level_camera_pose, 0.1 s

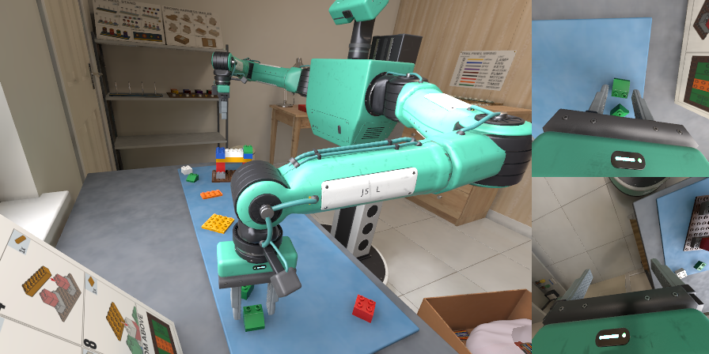R -176 209 1136, -1 100 1, 24 2 -97, 110. L 3 362 294, 1 100 0, -98 1 -21, 44. Base. Camera 401, 3 40 91, 100 -6 0
R456552534499600501524502403110 L501590323501600500402501479044 B500500500

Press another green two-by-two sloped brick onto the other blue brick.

L501593323501600500402501480044
